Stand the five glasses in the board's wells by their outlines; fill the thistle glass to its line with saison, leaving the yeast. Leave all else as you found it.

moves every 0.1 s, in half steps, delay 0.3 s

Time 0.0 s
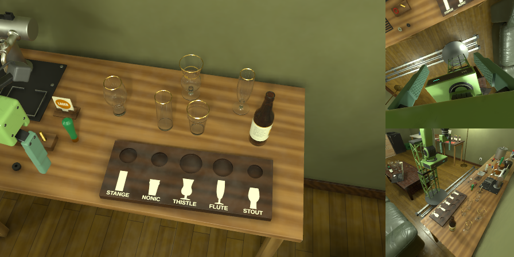C557 R429639325500600500596500471104e407487256

hold
B500500495
B500500481
B500500464
B500500449
B500500439
B500500436
B500500440
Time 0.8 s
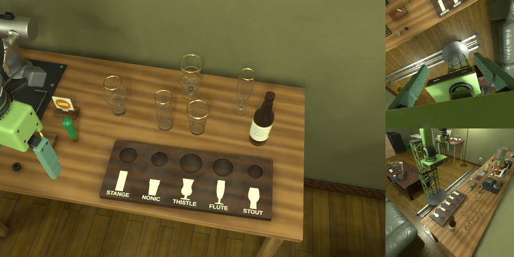C557 R436639323500600500593500464104e409487255

B500500449
B500500463
B500500480
hold
hold
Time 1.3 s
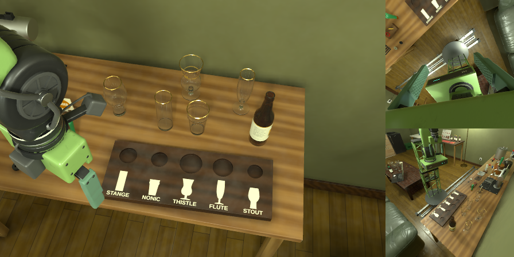C557 R455639313500600500583500444104e414487253

hold
hold
R500502503
R509512517
R518526536
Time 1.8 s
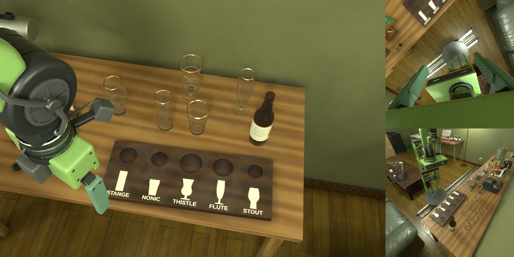C557 R457639312500600500582500443104e414487253

R528542560
R534554574
R538558581
R538560581
R538558581
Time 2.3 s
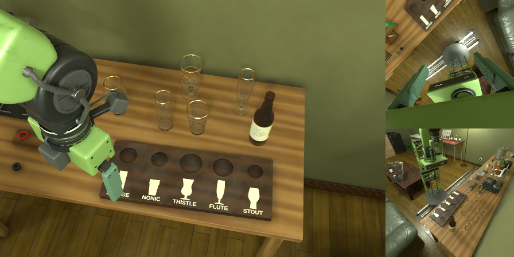C557 R461646322500600499582500443104e422488264

R538558581501498499500
R540560583
R538560581
R538558581
R538558581
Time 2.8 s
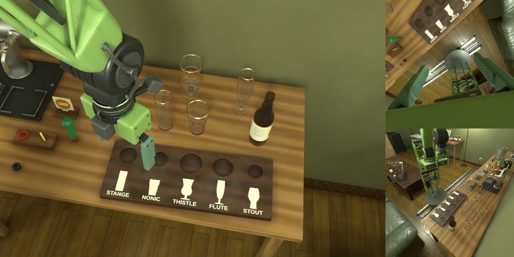C557 R472662344500600499582500443104e440497294

R538558581
R538560581501498501500
R538558581
R538558581501498499500
R538558581
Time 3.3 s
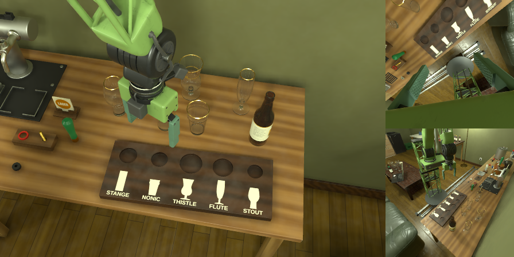C557 R483679367500600499583500444104e454511320

R538558581
R538558581
R538558581
R538558581
R538560581
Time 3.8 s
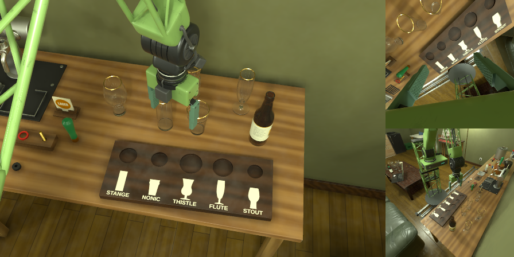C557 R493695389500600499583500445104e465528341

R538562581501498499500
R536564579
R533570570
R528576560
R519568538
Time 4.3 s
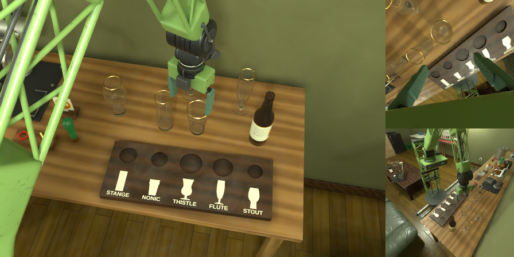C557 R504712411500600499584500445104e474547358

R509554517
R503528506
hold
hold
hold
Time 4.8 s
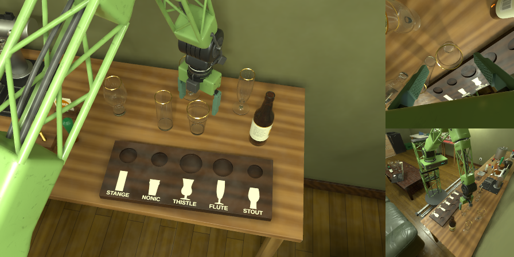C557 R509729422500600499584500445104e480565371

R500516500
R499534499500500500491
R499552499
R500562500500500500486
R500558500
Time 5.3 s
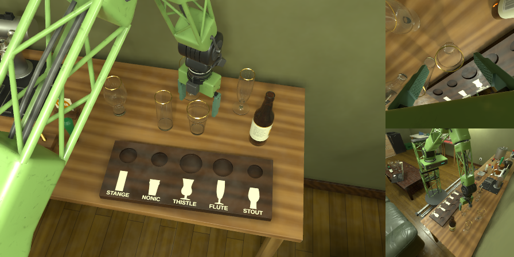C557 R509732422500600500584500445104e480567372

R500546500500500500496
R499528499
R500518500
hold
R500502500
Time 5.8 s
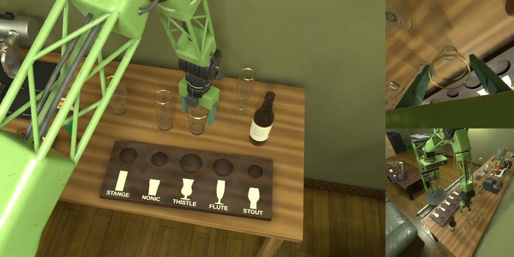C557 R509745422500600500584500445084e483578377

R500500500500500500479
hold
hold
hold
hold
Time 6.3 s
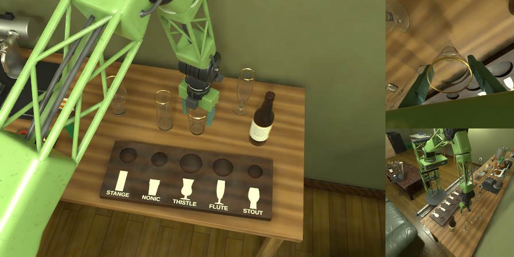C557 R509747422500600499584500445071e484580378

hold
R500486500500500500490
R500470497
R495450482
R488440461
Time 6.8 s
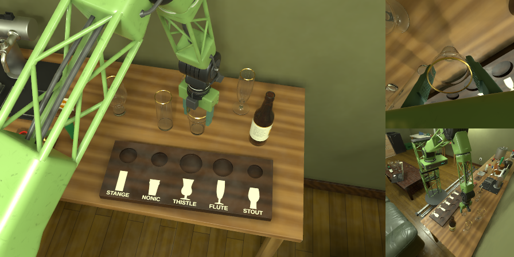C557 R509747422500600499584500445070e484580378

R479452435
R470474413
R459492407
R446496412
R428500434
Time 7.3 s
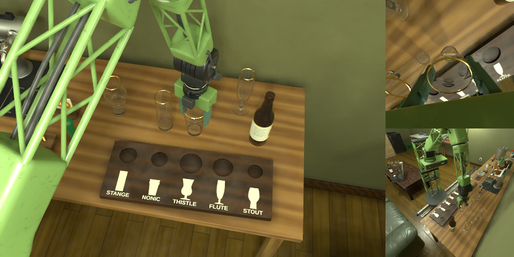C557 R506735411500600500584500445069e482568371

R416500455
R419506472
R436514486
R462522494
R479522496
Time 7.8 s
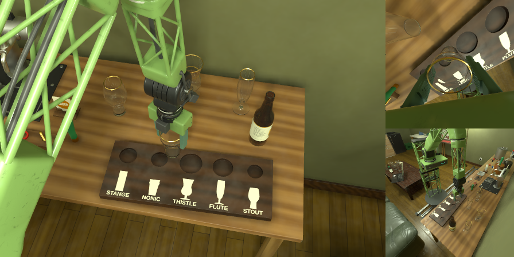C557 R487735393501600500584499445069e476559368

R493512499
hold
R500498500
hold
R500500500
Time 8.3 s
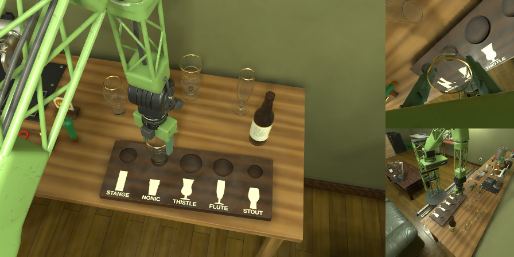C557 R480739391500600499584499445069e471562373

R500504497
R499506496
R497508497
R499508499
R500510500
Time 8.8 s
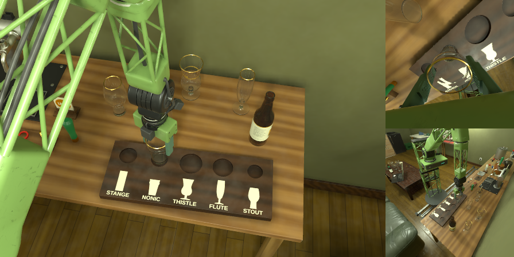C557 R480740391500600499584500445069e471563373

R500510500
R500510500
R500508500
R500506500
hold
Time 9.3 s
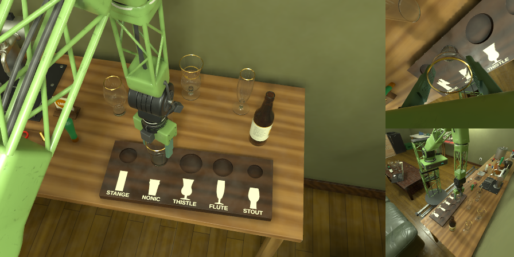C557 R479743391500600500584500445069e471565375

R500498500
hold
hold
hold
hold
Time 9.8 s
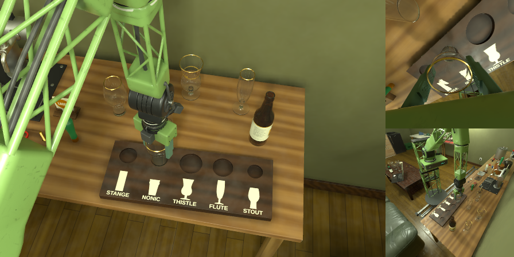C557 R479744391500600499584500445069e472566375

hold
R500500500500500500514
hold
hold
hold
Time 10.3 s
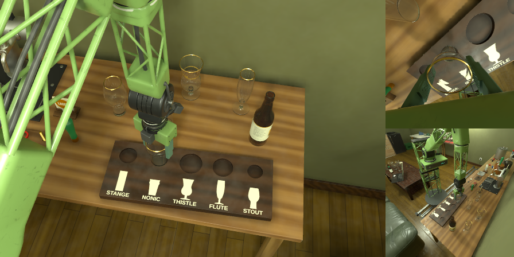C557 R479744391500600499584500445069e472566375

hold
R500486500
R499466499
R499440499
R500418500
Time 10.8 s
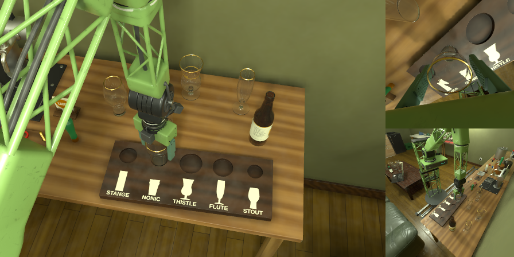C557 R479743391500600499584500445083e472566375

R500408506
R502410516
R504434545
R507462573
R507488590
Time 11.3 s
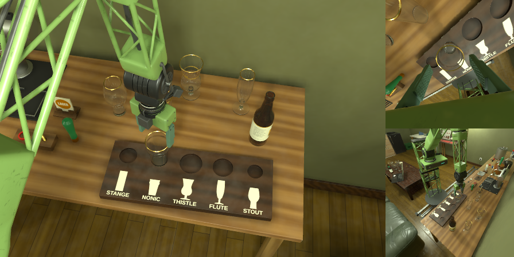C557 R479724392500600500584500445083e467551366

R508500596501498501500
R508508596
R509514592
R506518572
R502520547
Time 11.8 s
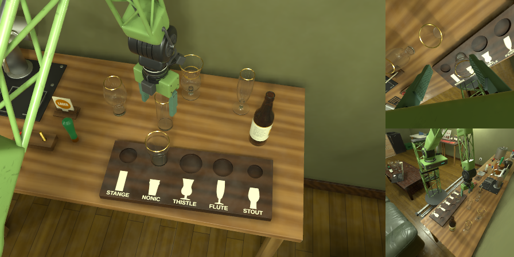C557 R481717413500600500584500446083e461548366

R502514527
hold
hold
hold
R501516499
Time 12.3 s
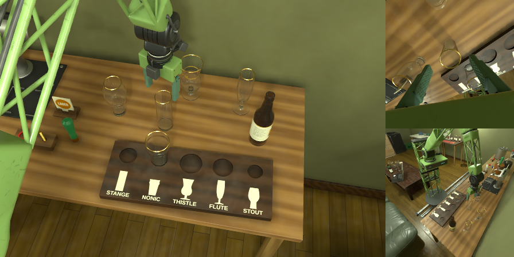C557 R482721428500600500584500446083e461557374

R501534496500500500494
R501554499
R500564500500500500487
R500562500
R500548500501500499496
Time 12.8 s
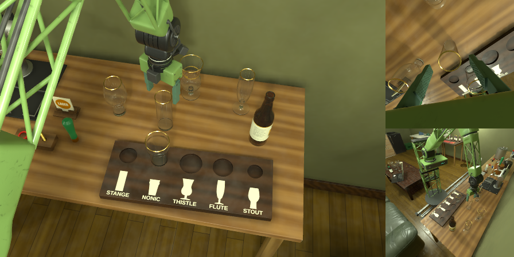C557 R483726427500600500584500446079e462560375

R500530500
R500518500
R500508500
R500502500
R500500500500500500479
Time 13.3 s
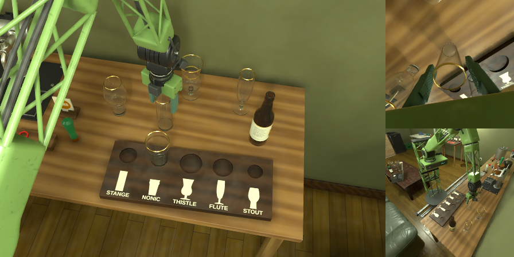C557 R483739427500600500584500446067e464570381

hold
hold
hold
hold
hold
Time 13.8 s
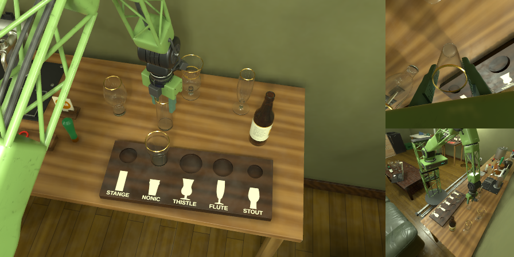C557 R483739427500600500584500446052e464571382

R500486500500500500490
R499470499
R486452492500504500500
R467442482500508500500
R443452467500516500500
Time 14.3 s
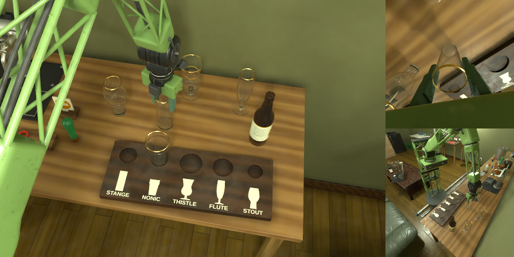C557 R483737427500600500584500446052e464570381

R424472455500524500500
R417490445499528501500
R422496436499528501500
R438500423499528501500
R456502416499524501500
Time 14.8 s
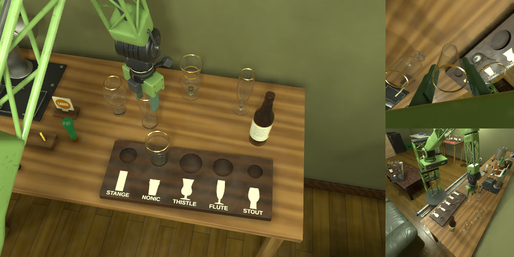C557 R469727419500600501575500434052e455558376

R474506420500516500500
R487514435
R495522462
R498522482
R498512493
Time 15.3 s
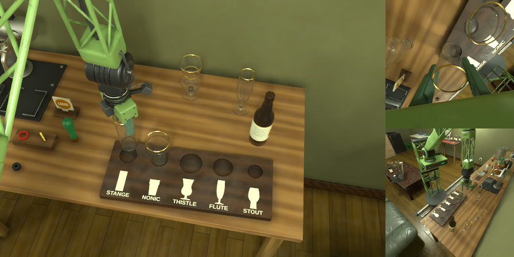C557 R456728398500600501560501420052e448552373

hold
hold
hold
R500504500
R499508499
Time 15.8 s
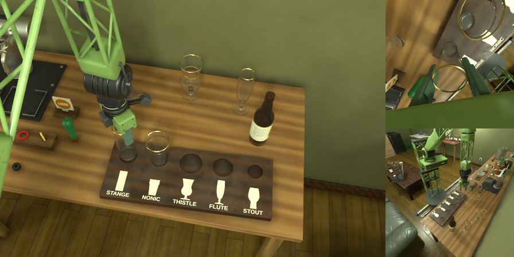C557 R455731394500600501560500420052e449554375

R499510499
R500510500
R500510500
R500510500
R500510500
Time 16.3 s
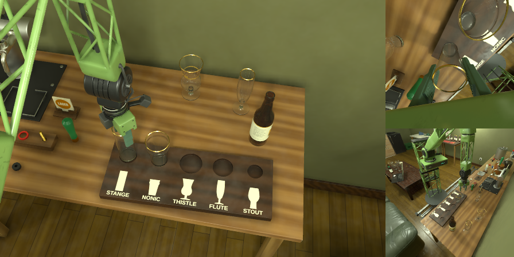C557 R455733394500600501560500420052e449555376

R500508500
R500504500
hold
R500500500
hold
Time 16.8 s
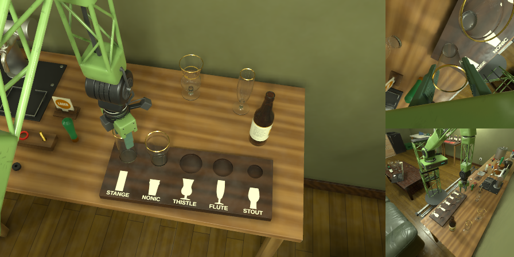C557 R455736394500600500560500420052e450558378

R500502500500502500515
hold
hold
hold
R500498500
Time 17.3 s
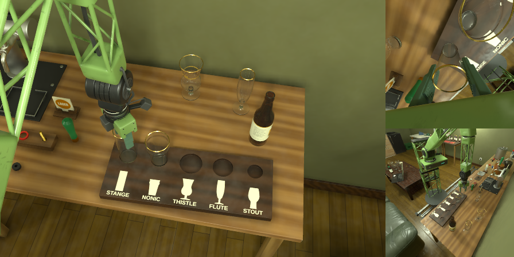C557 R455736394500600500560500420054e450558378

R500484500
R500464500
R500436500
R500416500500500500503
R499406507
